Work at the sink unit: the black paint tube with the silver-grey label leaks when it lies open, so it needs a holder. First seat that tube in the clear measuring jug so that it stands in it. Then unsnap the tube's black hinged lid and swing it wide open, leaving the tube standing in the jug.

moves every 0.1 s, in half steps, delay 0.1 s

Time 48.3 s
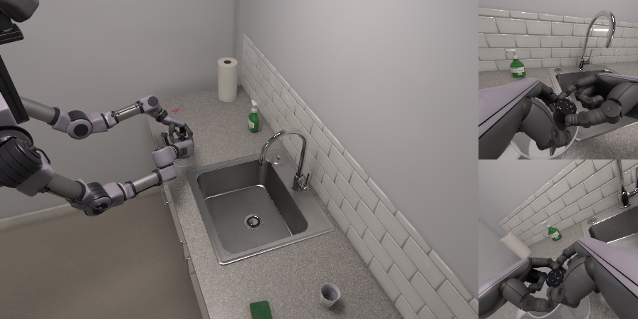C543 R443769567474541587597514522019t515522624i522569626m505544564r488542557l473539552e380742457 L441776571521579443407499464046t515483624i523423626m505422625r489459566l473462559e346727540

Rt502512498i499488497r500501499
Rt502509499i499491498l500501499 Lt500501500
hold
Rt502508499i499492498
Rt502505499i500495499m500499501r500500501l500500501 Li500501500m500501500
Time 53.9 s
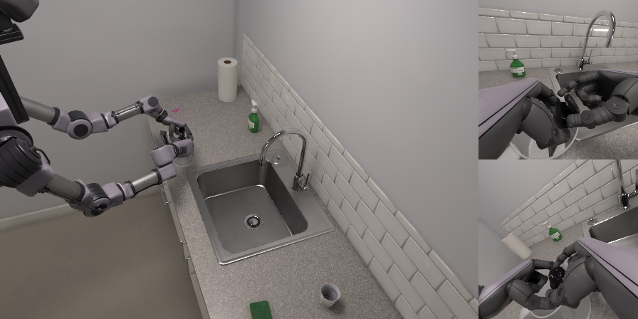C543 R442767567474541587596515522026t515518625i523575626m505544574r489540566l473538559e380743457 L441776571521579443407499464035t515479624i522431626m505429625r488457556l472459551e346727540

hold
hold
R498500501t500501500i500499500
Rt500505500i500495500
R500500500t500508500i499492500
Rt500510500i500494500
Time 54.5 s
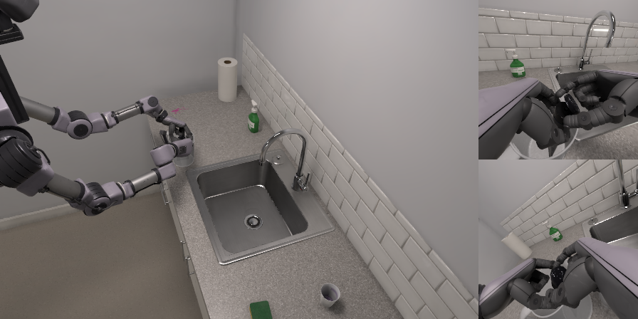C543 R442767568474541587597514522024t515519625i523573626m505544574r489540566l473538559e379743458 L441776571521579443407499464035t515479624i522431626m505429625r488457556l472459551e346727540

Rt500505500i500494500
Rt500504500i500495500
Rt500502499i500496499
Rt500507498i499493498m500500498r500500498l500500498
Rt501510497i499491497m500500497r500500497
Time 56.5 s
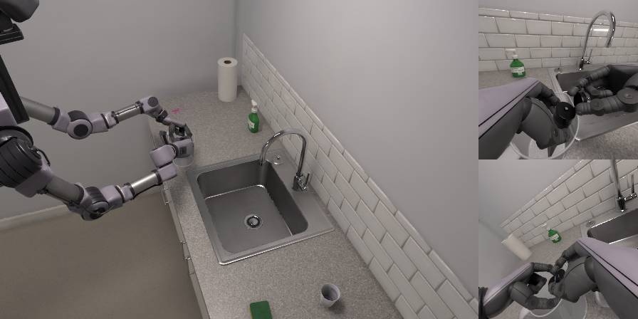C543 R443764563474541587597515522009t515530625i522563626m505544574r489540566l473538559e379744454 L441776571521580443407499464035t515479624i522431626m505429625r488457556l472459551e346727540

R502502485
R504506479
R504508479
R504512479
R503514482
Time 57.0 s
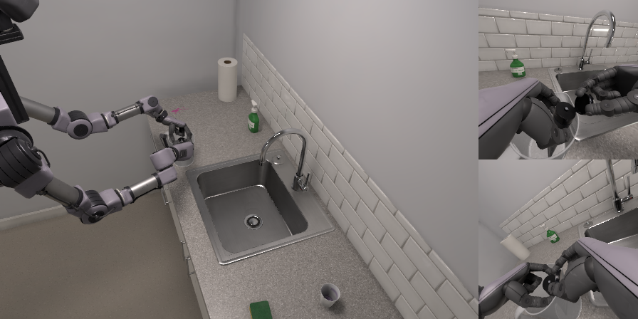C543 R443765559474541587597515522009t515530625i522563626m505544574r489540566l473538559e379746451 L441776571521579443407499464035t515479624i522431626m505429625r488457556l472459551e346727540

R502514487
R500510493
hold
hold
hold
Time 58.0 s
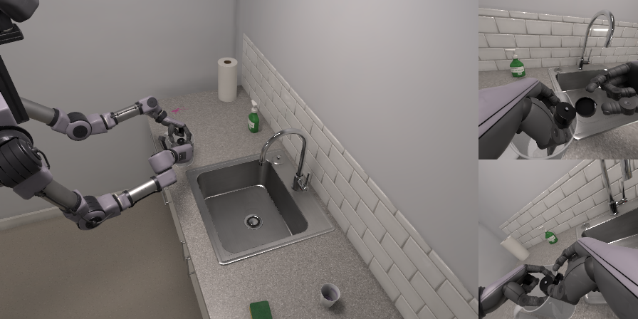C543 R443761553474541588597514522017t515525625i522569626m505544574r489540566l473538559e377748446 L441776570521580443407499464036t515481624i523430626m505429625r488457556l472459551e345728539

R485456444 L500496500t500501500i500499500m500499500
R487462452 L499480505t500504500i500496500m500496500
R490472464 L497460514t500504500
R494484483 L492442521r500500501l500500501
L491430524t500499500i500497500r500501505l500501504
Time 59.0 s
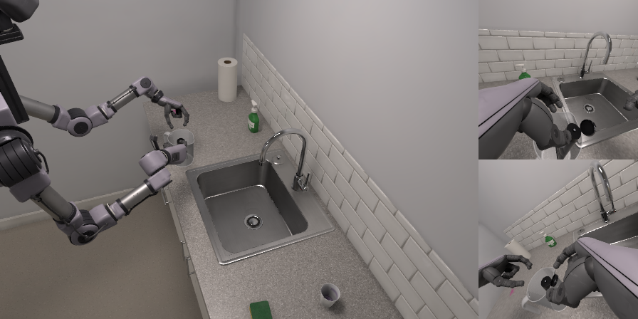C543 R439750539474541587597515522024t515520625i523573626m505544574r489540566l473538559e375751434 L438753577521580443407499464044t515483624i523424625m505424625r489460564l473462557e345726543

L498492501l500500501
hold
hold
hold
hold
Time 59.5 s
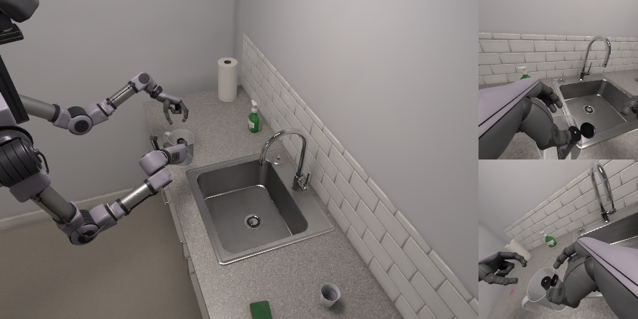C543 R439750539474541587597515522024t515520625i523573626m505544574r489540566l473538559e375751434 L438749578521580443407499464044t515482624i523424625m505424625r489460566l473463559e345726544

hold
hold
hold
hold
hold
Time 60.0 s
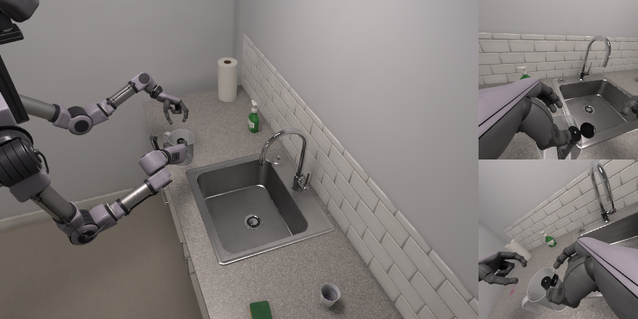C543 R439750539474541587597515522024t515520625i523573626m505544574r489540566l473538559e375751434 L438749578521579443407499464044t515482624i523424625m505424625r489460566l473463559e345726544

done
